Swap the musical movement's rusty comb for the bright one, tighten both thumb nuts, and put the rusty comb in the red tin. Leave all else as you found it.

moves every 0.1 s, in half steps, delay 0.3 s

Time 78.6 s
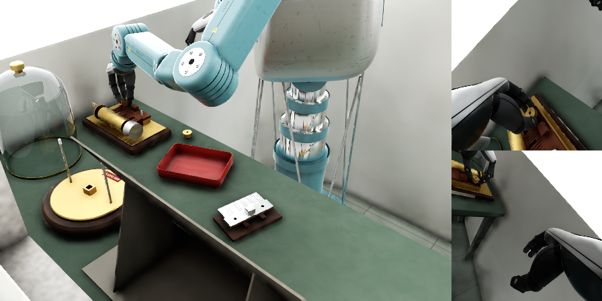C535 R485630571500600500402500522055t515512624i521582626m504582625e566608604 L434636510500600500573500432016t514469624i524438626m507438625e493585435

L500502500498396499500
L500502500498396499500
L500502500497416500500t504480494i498511496m499508496
L502502501497454500500
hold
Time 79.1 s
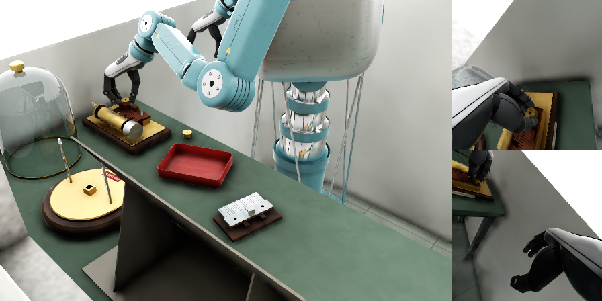C535 R485630571500600500402500522055t515512624i521582626m504582625e566608604 L434636510500600501598500518016t514470624i524439626m507439625e501600456

Lt504483494i498509496m500507497
Lt504483495i498509497
L500500500t503487496i499508498m500505498
L500498500t501495499i500503499m500502499
L500494500t499500500i500501500m499500500
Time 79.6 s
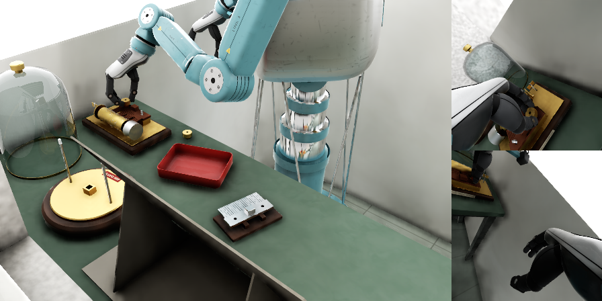C535 R485630571500600500402500522055t515512624i521582626m504582625e566608604 L434636510499600500584500554016t515470624i524438625m506439625e501603468

L500490500t499501500i499499500m500499500
L500486500500504500500t499502500i499499500m500499500
L500488500500538500500t500502500i500498500m500498500
L500494500498576499500t500505500i500495500m500495500e496482415
L500498497498598499500i500494500m500494500
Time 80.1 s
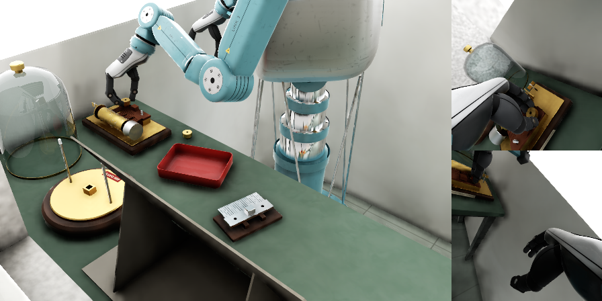C535 R485630571500600500402500522055t515512624i521582626m504582625e566608604 L434635510500600500584500554019t515471625i524437626m506438625e501603468

L501498498500602500500m500495500
L502496501503602500500
L502496501501604498500
L500496500501604498500t501500500
L500496497503602500500
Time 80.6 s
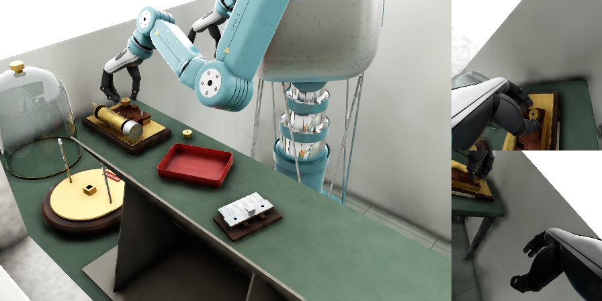C535 R485630571500600500402500522055t515512624i521582626m504582625e566608604 L434633510500600499600500493030t514476625i524431626m506431625e500598449

L500498497503602500500
L498498499501602498500
L497500498501602498500
L498502499501602498500
L499502502501602498500
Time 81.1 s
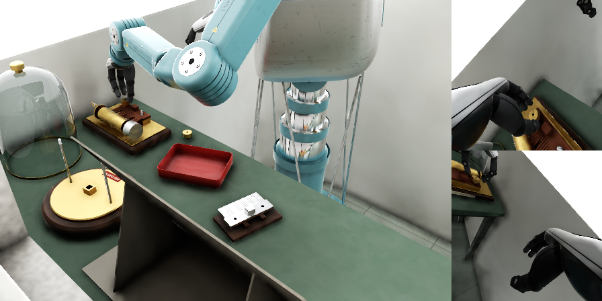C535 R485630571500600500402500522055t515512624i521582626m504582625e566608604 L434632510500600499554499416031t515476625i524430626m506430625e491582433

L500502503501604498500
L499502502501604498500
L500502500500602500500
L500504500500602500500
L500504500497598500500
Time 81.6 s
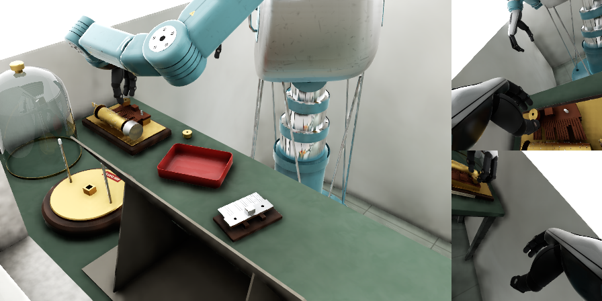C535 R485630571500600500402500522055t515512624i521582626m504582625e566608604 L434633510500600500465500406031t515476625i524430626m506430625e477577444

L500510500497566500500
L500516500
L500516497
hold
hold
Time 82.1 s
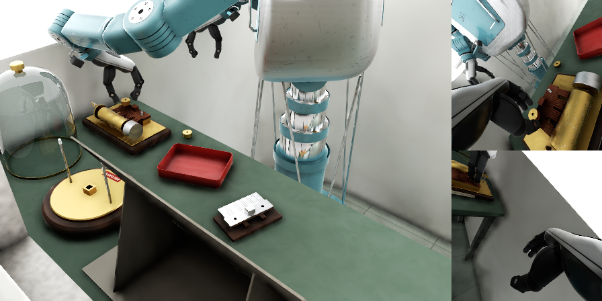C535 R485630571500600500402500522055t515512624i521582626m504582625e566608604 L434634510500600501407500462031t515476625i524430626m506430625e465572465

hold
Lt500494500i500507500m500505500
hold
Lt500495500i500507499m500505500
Lt500495500i500507499m500505500
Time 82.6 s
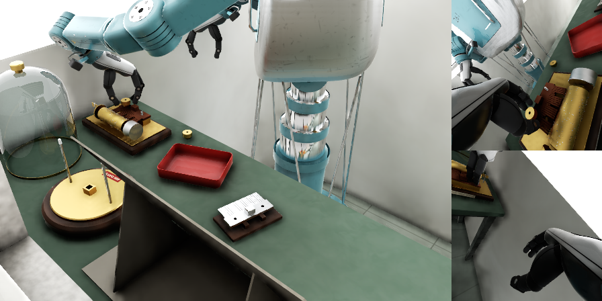C535 R485630571500600500402500522055t515512624i521582626m504582625e566608604 L434636510500600500407500464031t515476625i524430626m506430625e465572467

Lt500501500i500506500m500505500
Lt500497499i500502499m500501499
L500500500t501489497i499504498m500503498
Lt502481494i498507497m500506497
L500500500500482500500t502480493i498509497m500508496
L502500501500444500500i498510497m500509497
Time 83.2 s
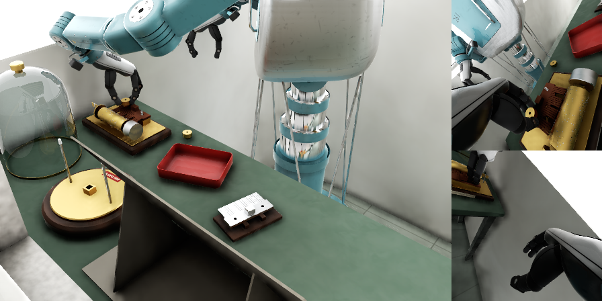C535 R485630571500600500402500522055t515512624i521582626m504582625e566608604 L434636510500600500407500464018t515471625i524439626m506437625e465572467

L502498501500412500500m500509497
L502498501500400500500e544522408
L500500500500398500500t502481494
L500500500503398500500
L500498500502398501500
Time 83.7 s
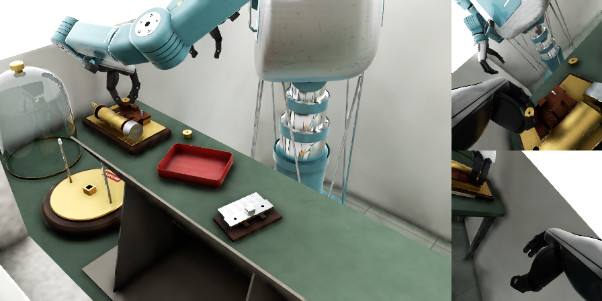C535 R485630571500600500402500522055t515512624i521582626m504582625e566608604 L434636510500600499432499427016t515469624i524439625m506437625e470575458

L500500500502398501500
L500500500502398501500
L500500500502400501500
L500500500501402498500
L500500500501400498500
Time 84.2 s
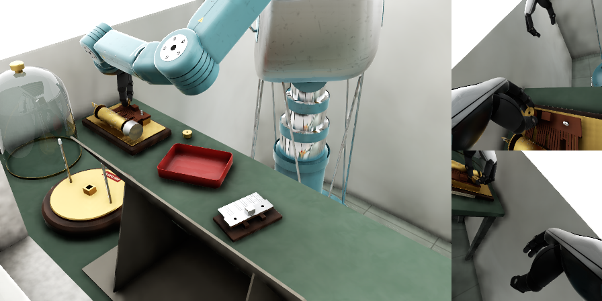C535 R485630571500600500402500522055t515512624i521582626m504582625e566608604 L434636510500600499517499401016t515469624i524439625m506437625e484579437

L500500500500398500500
L500500500499396502500
L498500499499396502500
L498500499500396500500
L498500499498396499500
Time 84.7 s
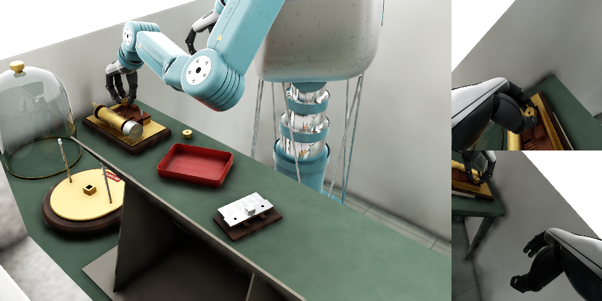C535 R485630571500600500402500522055t515512624i521582626m504582625e566608604 L434636510500600500588500452016t515469624i524439625m506437625e495588436

L498500499498396499500
L500500500497412500500
L501500498497450500500
Lt503483495i498509497
Lt503486496i498507498m499506497
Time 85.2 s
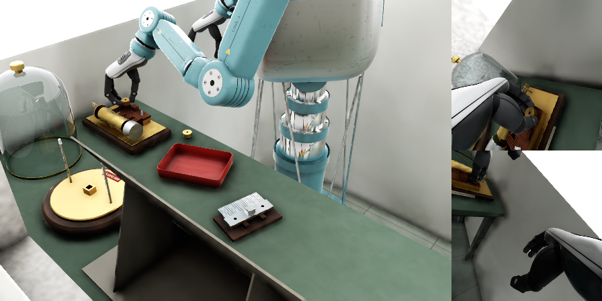C535 R485630571500600500402500522055t515512624i521582626m504582625e566608604 L434636510500600501591500542016t515469624i524439625m506438625e501602461

Lt503484495i498508497m499507497
Lt501485495i498507497m500506497
L500496500t500494498i500503499m500502499
L500492500t499500500i501500500m501499500
L500488500t499501500i500499500m500499500
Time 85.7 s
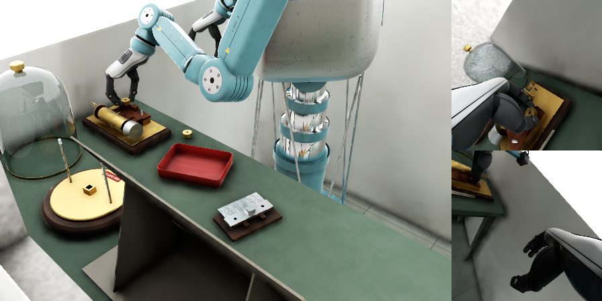C535 R485630571500600500402500522055t515512624i521582626m504582625e565608604 L434636510500600500584500554016t517469624i524439625m506438625e501603468

L500486500500504500500t499502500i499499500m500498500
L500490500500534500500t500502500i499498500m500498500
L500496500501574498500t500504500i500495500m500495500
L501498498501596498500t500504500i500493500m500495500e495470394
L503496500500602500500t499503500m500496500
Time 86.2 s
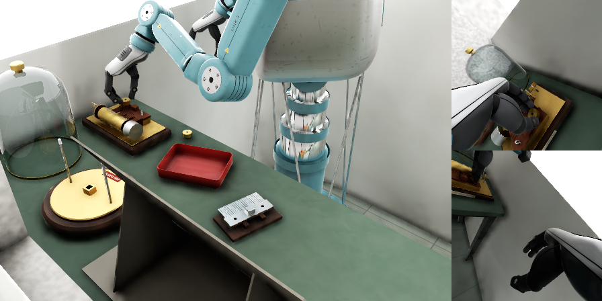C535 R485630571500600500402500522055t515512624i521582626m504582625e566608604 L434634510500600500586500551020t516472624i524437625m506436625e500603468

L502496501500604500500
L502496501501604498500
L500496500501604498500
L500498500501604498500
L498498499504602498500
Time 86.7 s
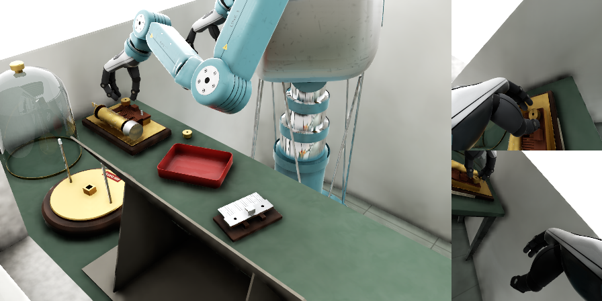C535 R485630571500600500402500522055t515512624i521582626m504582625e566608604 L434633510500600499595500468031t515476624i524430626m506430625e499595445

L498498499504602498500
L498498499503602500500
L499500502501602498500
L499502502501602498500
L499502502501604498500
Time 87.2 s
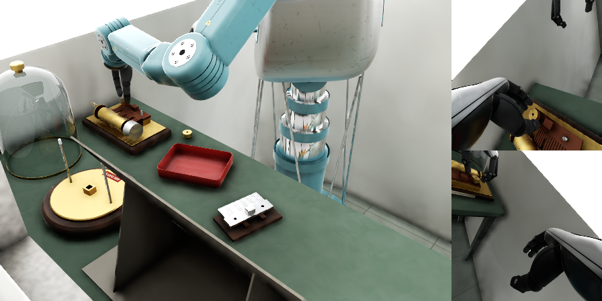C535 R485630571500600500402500522055t515512624i521582626m504582625e566608604 L434632510500600499531499405031t515476624i524430626m506430625e488579433

L502502501501604498500
L502502501500602500500
L500504500498602499500
L499504502498600499500
L499508502498568499500
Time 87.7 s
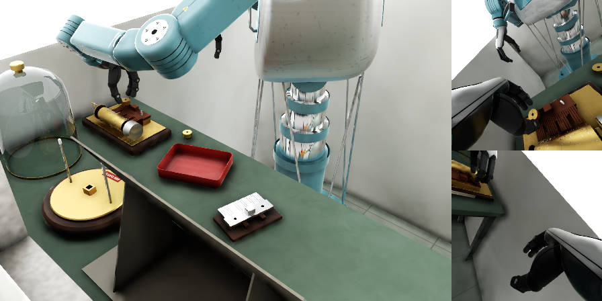C535 R485630571500600500402500522055t515512624i521582626m504582625e566608604 L434633510500600500442500419031t515476624i524430626m506430625e474576448

L500516500497530500500
L501514498
L500506500
L500502500
hold
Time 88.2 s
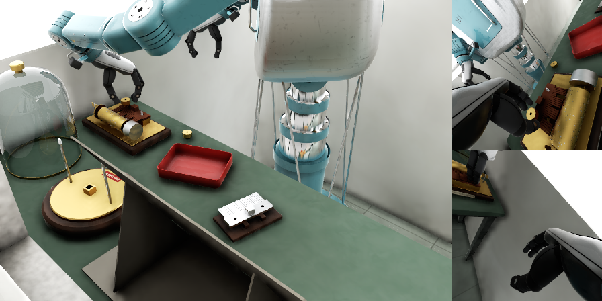C535 R485630571500600500402500522055t515512624i521582626m504582625e565608604 L434635510501600500406500465031t515476624i524430626m506430625e465572466

hold
Lt500494500i500505500m500504500
hold
Lt500494500i500506500m500505500
Lt500500499i500506500m500505500
Lt500501500i500506500m500505500
Li500506500m500505500
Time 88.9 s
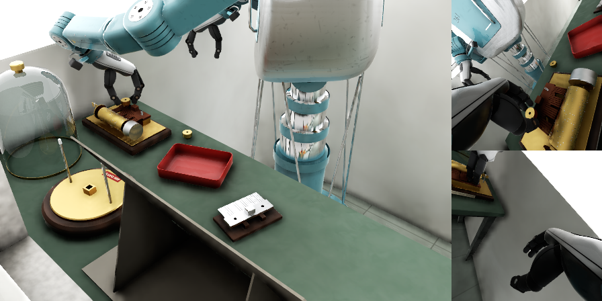C535 R485630571500600500402500522055t515512624i521582626m504582625e566608604 L434636510500600500407500464024t515472625i524434626m506433625e465572467

Lt500497499i500502499m500501499
Lt501488497i499504498m500503498
Lt502481495i498507497m500506497
Lt502480494i498509497m500508497
L500500500500484500500i498510497m499509497
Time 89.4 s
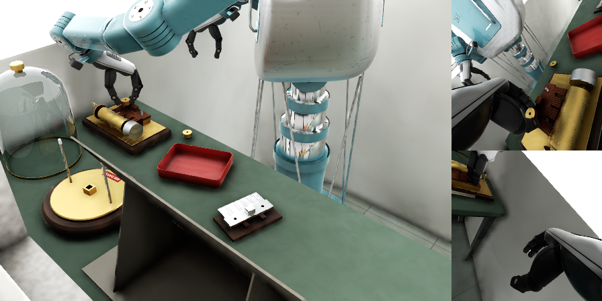C535 R485630571500600500402500522055t515512624i521582626m504582625e566608604 L434636510500600500407500464019t515473625i524440626m506438625e465572467

L500500500502446501500
L500500500502414501500m499509496
L498500499500400500500e546522409
L498500499500398500500
L498500499500398500500
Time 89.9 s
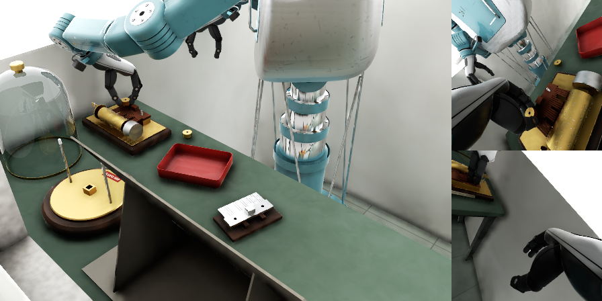C535 R485630571500600500402500522055t515512624i521582626m504582625e566608604 L434636510500600500414500449016t516470624i524440625m506438625e467574462

L498500499502398501500
L498500499502396501500
L498500499502398501500
L498502499502400501500
L500502497500402500500
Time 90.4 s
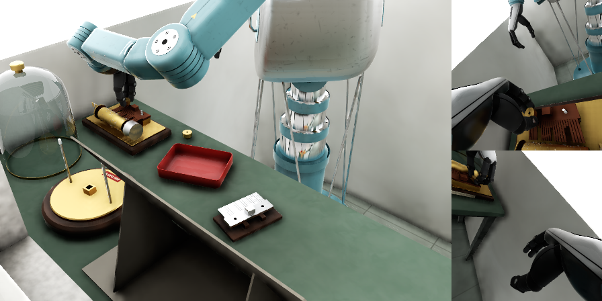C535 R485630571500600500402500522055t515512624i521582626m504582625e566608604 L434636510500600499488499401016t516470624i524440626m506438625e481579441

L500500497500400500500
L498500499499398502500t500482494
L498500499499396502500
L500500497499396502500
L500500497500396500500
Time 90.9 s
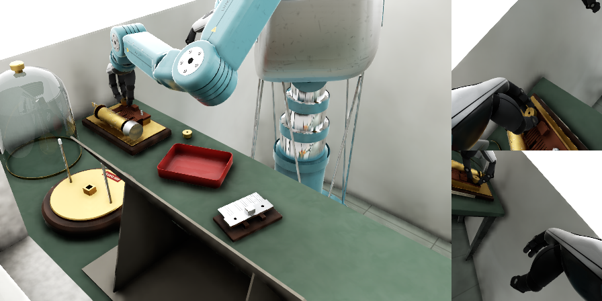C535 R485630571500600500402500522055t515512624i521582626m504582625e566608604 L434636510501600500571499429016t516469624i524440626m506438625e493584434

L500500497500398500500
L500500497497398500500
L500500497497410500500
L501500498497446500500
hold
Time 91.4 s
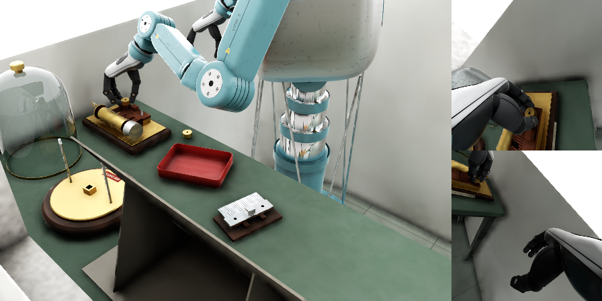C535 R485630571500600500402500522055t515512624i521582626m504582625e566608604 L434636510500600501599500515016t515469624i524440626m506438625e501600455

hold
hold
L501496498t501488497i499507498m500506498
L502492497t500497500i500502500m500502500
L501488498t500501500i500499500m500499500
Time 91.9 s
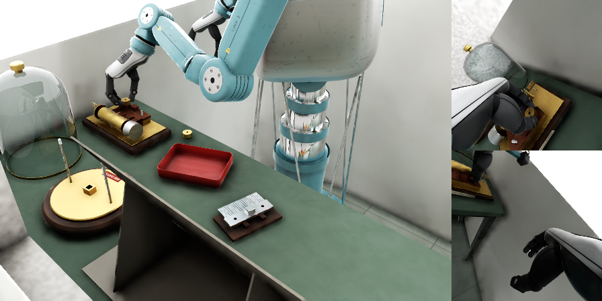C535 R485630571500600500402500522055t515512624i521582626m504582625e566608604 L434636510500600500584500555016t515470624i524440626m506438625e501603469

L501486498500508500500t500501499i499499499m500499499
L498488499500544500500t499501499i499499499m500498499e494490451
L498494499500580500500t499502500i500498500m500497500e496480409
L500498500500600500500t500506500i500492500m500494500
L503498502501604498500t500504500
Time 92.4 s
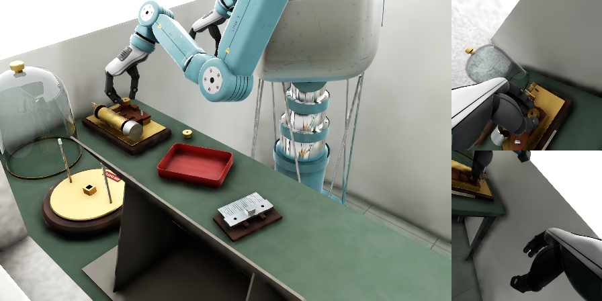C535 R485630571500600500402500522055t515512624i521582626m504582625e566608604 L434634510500600500586500550019t515471624i524438625m506437625e501603468

L503496502501604498500t500503500
L502496501501604498500
L500496500501606498500
L500496500503604500500
L498496499503604500500
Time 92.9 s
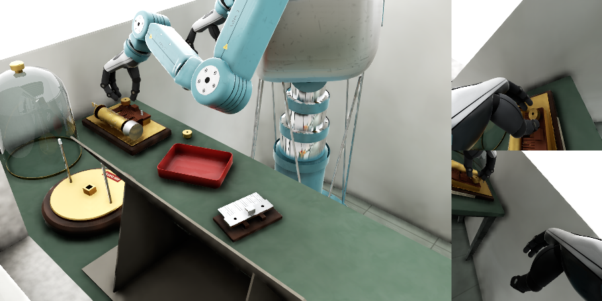C535 R485630571500600500402500522055t515512624i521582626m504582625e566608604 L434633510500600499594500465031t515476624i523430625m506430625e499595444

L498496499503602500500
L497498500504602498500
L499500502502604497500
L499500502503604500500
L500502503503604500500
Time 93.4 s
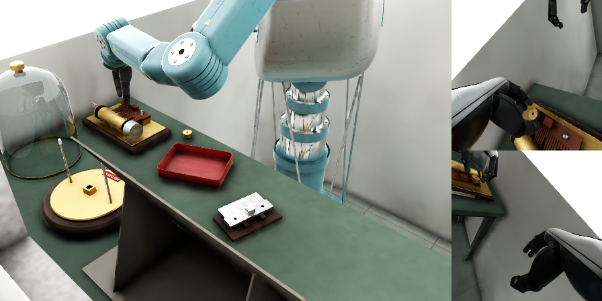C535 R485630571500600500402500522055t515512624i521582626m504582625e566608604 L434633509500600498528499404032t515477624i523430625m506430625e488579433

L500502503500602500500
L499502502500602500500
L499502502498602499500
L499504502498596499500
L500510500498562499500
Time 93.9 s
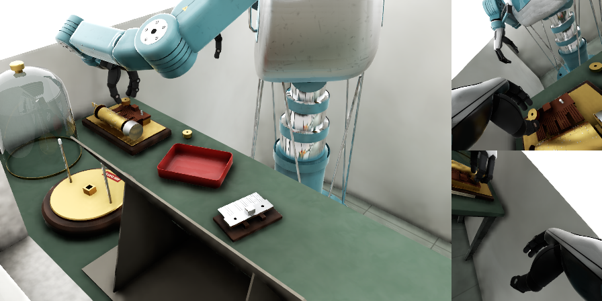C535 R485630571500600500402500522055t515512624i521582626m504582625e566608604 L434633510499600500439500420032t515477624i523430625m506430625e473576449

L500516500499524502500
L501512498499504502500
L500506500
hold
hold
